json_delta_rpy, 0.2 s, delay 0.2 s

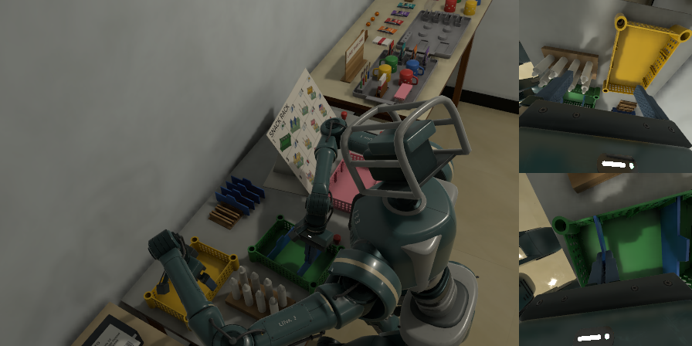R 274 41 61, 3 25 -97, 99 -11 0, 3. L 478 316 197, -3 -26 -97, 100 -8 -1, 110. Base. Camera -150 789 1291, 43 -57 -70, -85 -52 -10

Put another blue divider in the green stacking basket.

{"right": {"position": {"x": -0.1, "y": -0.1, "z": -4.1}, "grip": 0.00}}
